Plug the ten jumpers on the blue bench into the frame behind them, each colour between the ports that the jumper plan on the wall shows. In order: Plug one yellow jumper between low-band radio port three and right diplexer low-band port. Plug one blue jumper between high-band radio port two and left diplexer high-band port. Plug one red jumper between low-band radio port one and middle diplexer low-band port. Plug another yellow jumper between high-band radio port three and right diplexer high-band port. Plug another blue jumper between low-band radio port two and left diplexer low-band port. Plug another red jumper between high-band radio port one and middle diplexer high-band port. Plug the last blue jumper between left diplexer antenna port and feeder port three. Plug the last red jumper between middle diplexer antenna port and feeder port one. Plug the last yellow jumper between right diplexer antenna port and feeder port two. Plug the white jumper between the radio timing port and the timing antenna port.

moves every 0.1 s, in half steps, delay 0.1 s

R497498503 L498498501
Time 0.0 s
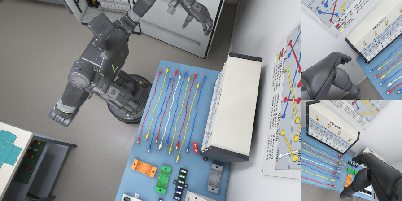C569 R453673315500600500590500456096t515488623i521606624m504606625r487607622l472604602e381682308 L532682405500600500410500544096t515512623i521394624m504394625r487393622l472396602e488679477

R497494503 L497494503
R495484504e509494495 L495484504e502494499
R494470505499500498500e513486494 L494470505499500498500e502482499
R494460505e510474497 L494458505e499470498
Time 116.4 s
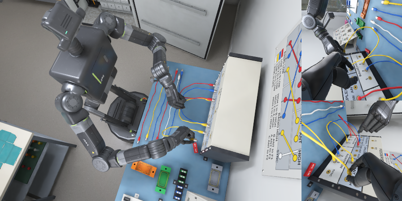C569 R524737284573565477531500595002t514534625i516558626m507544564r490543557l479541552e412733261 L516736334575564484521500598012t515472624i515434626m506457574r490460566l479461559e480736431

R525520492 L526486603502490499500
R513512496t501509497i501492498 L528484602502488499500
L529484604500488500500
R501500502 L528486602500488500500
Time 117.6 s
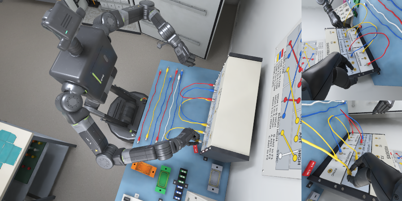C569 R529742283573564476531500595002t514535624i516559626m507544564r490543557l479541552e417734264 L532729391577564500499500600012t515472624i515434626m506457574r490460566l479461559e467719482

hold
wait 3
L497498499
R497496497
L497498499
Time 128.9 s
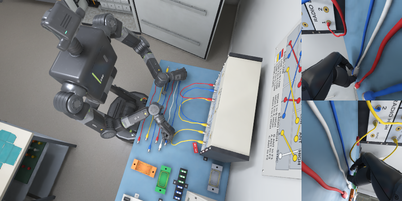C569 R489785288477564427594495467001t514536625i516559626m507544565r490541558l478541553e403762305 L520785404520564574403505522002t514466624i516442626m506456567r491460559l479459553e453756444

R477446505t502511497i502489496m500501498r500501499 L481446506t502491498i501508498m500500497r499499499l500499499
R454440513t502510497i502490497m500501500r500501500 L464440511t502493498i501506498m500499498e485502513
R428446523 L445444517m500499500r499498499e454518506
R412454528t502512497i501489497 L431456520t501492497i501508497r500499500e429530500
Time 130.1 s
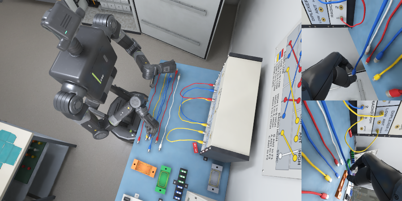C569 R467768295477564427594495467002t514535625i516559626m507545563r490543556l478542551e390764305 L503768409520564574403505522003t514467624i516442626m507455564r490458557l478458551e437761445

Ri502490497
hold
hold
hold
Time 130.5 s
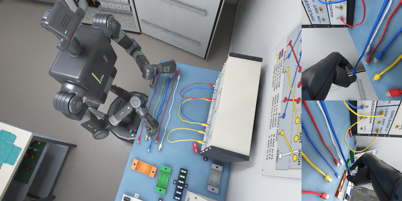C569 R467768295477564427594495466002t514535625i516559626m507545563r490543557l478542552e390764305 L503768409520564574403505522003t514467624i516442626m507455564r490458557l478458552e437761445

hold
R506482505500494500500 L501482491500506500500e493502492
R512460511500484500500 L503462484500516500500e488506481
R520430517500474500500 L506434473500526500500e483512466
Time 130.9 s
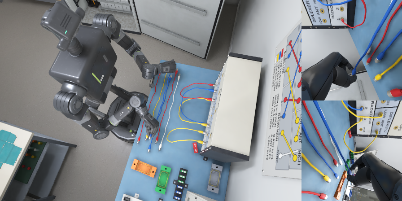C569 R468765296479564426595495469002t514535625i516559626m507545563r490543557l478542552e391764305 L503766408522564574403505525003t514467624i516442626m507455564r490458557l478458552e437761444

R526414523501466502500 L508416466500534500500e486512454
R535416537500462500500 L513414467502538499500e506504467
R541434550498460501500 L521428474502540499500
R548458567499460503500 L533452485502540499500
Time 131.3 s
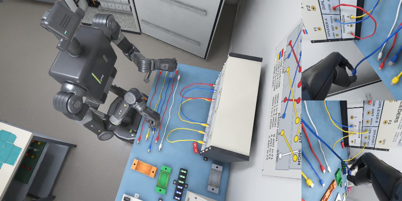C569 R474750302498564423600495493002t514535625i516559626m507545563r490543557l478542552e399762303 L506750401539564566412504547003t514467624i516442626m507455564r490458557l478458552e435763437

R554476579499460503500 L540472494501540502500t501491498
R557488587501460502500e541492518 L544482499501540502500t501490497i501509497l501500499
R557492587500460500500i501489497m500499501 L544484501500540500500t502488496i502511496m500500499r500499499
R556492585500460500500t502512496i502487496 L546484498500540500500t502487496i502513495l500500499
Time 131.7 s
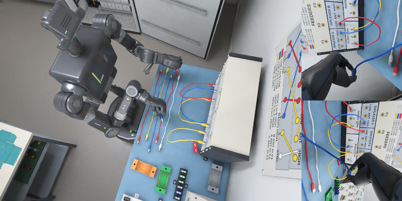C569 R486745319519563425597497522002t514535625i516559626m507545564r490543557l478542552e409761307 L515744399556564553429503571003t514466624i516442626m507455564r490458557l478458552e442760443

R556492583501460502500t502514496i502486495m500500499r500500499l501500499 L546484498500540500500t502486496i502514495
R556490583501460502500t502516495i502484494 L546486498502540499500t502484495i502515494
R558490584500460500500t502517494i502483494 L546486498503540501500
R558490582502460499500t503519493i503482493 L546486498501540502500i503515494
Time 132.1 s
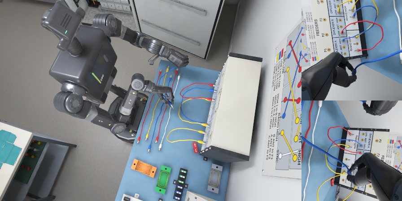C569 R501743340541563434585498552002t514535625i516558626m507545563r490543556l478542551e419757313 L527741399570563533456502590002t513466624i516443625m507455563r490457556l478458551e450752458

R555490581503460501500e546476506 L543484497501540502500
R555490581501458502500e560464490 L543484497500540500500
R556492579500460500500e567454474 L545484496500540500500
R559496574502460499500e566450475 L547484498501542502500
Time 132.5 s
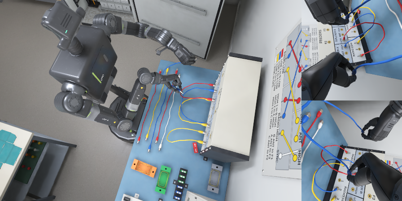C569 R512741356556563446569500572001t514536625i516559626m507545563r490543556l479542551e428752313 L535738398576563515479501598002t513466624i517443625m507455563r490457556l478458551e455745466

R562502564503462501500e559448475 L547482498501542502500
R566522536501468502500e544454467 L546484498501540502500
R571544505501472502500 L543484497500538500500t504484495
R577562480503476501500 L541484497500538500500
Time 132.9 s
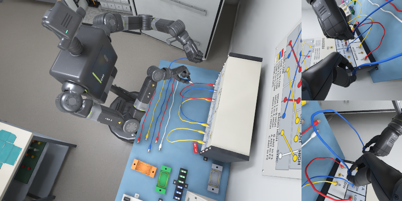C569 R528746368568564463547501588001t514536625i516559626m507545563r490543556l479542551e441741306 L547735397576564491512500599002t513466624i517443625m507455563r490457556l478458551e464733473

R578568469503478501500 L537486497500534500500
R577568465502480499500 L525488498500524500500
R574566468502482499500 L510492497500512500500t504488497i501509497
R561556472502488499500 L499496498500504500500t504492498i500505498
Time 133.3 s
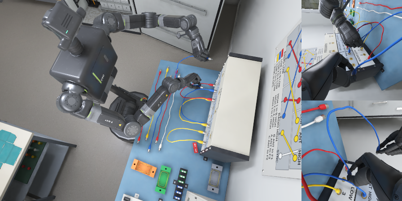C569 R543758363571564473535500594001t514536625i516559626m507545563r490543556l479542551e443738303 L553733396573564478529500596002t513466624i517443625m507455563r490457556l478458551e469729471

R547542477 L497496499500502500500t503492498
R530530482 Li500507498m500500501l501500501
R517516488t502516495i502484494 Lt501493498r500500501
R506508494t502511497i502489497
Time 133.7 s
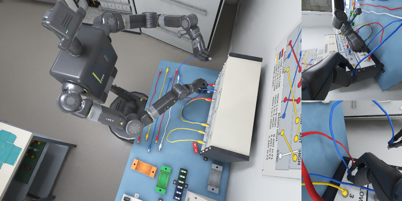C569 R552767359572565476532500595001t514536625i516559626m507545563r490543556l479542551e447733304 L553733396573564477530500595003t515466624i516441626m507455564r490457557l478458552e470729471

Rt502510497i502490497
Rm500500501l500500501
Rr500500501
hold
hold
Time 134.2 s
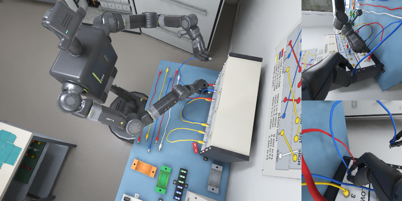C569 R553767359572565476532500595002t514535625i516559626m507545564r490543557l478542552e447733304 L553733396573564477530500595003t515466624i516442626m507455564r490457557l479458552e470729470

hold
L495496497
hold
Lt499493498r500501500
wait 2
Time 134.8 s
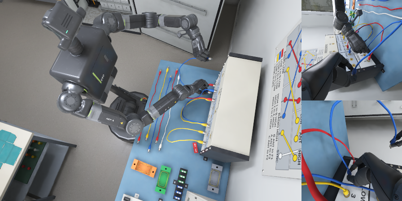C569 R553767359572565476532500595002t514535625i516559626m507545564r490543557l478542552e447733304 L553733396573564477530500595003t515466624i516442626m507455564r490457557l479458552e470729471

hold
hold
R503496497
R510494497500498500500
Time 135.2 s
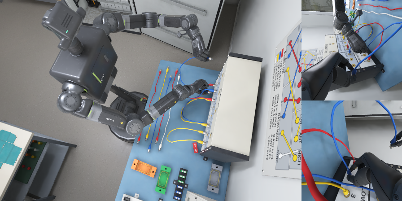C569 R553767359572565476532500595002t514535625i516559626m507545564r490543557l478542552e447733304 L553733396573564477530500595003t513466624i516441626m507455564r490458557l479458552e470729471

R513492496
R513492496
R511496496499500498500
R509498495498500494500
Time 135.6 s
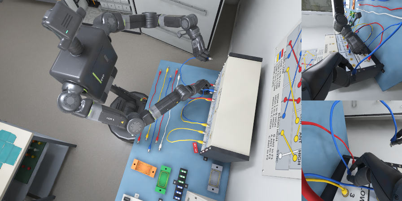C569 R556767359572565476531500595002t515535625i516559626m507545564r490543557l478542552e449731305 L553733396573564477530500595003t513466624i516441626m507455564r490458557l479458552e470729471

R506500492495502483500t501511497
R503500491492504473500t500513496i501488496 L497498499
R501502491492506469500t500515495i501486495r499500499l500500499
R501500491493504471500t500516495i502485495m500500499e473534515
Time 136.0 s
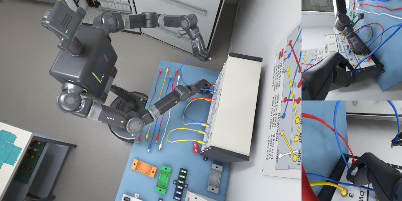C569 R557767358578556473532500595002t516535625i516559626m507545564r490543557l478542552e447734306 L552732396573564477530500595003t513466624i516441626m507455564r490458557l479458552e470729471

R501500491494502481500t501518494i503483494e485518507
Rt501519493i503482493
hold
hold
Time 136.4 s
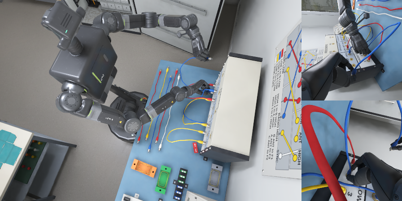C569 R557767358585545471533499594001t516536625i516559626m507545563r489543556l478542551e443739308 L553733396573564477530500595003t513466624i516441626m507455564r490458557l479458552e470729470

R507498489499504498500t501522492i504478491
R511498488t503533485i507468484m500500501e509492503
R516498484t504537481i508464480e514484498
R519498481m499500500e517480495 Lt502493498
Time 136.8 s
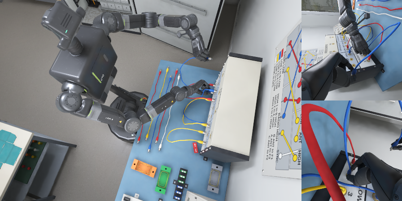C569 R557767358584544470535499594000t516536625i516558626m507545563r489543556l478542551e444739308 L552733396573564477530500595003t513466624i516441626m507455564r490458557l479458552e470729470

R521498479m500500499
R518498478i508464480
R521500479
R519500479
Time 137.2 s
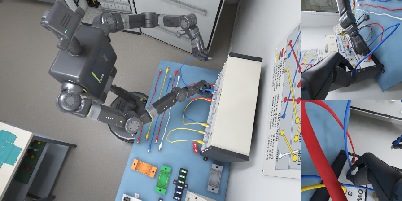C569 R558766358585544470534498594000t517537625i516558626m507545563r489543556l478542551e446736307 L552732396573564477530500595003t514466624i516441626m507455564r490458557l479458552e470729470

hold
hold
R514500483t502534483i507466482
R511498488t502531485i506469484
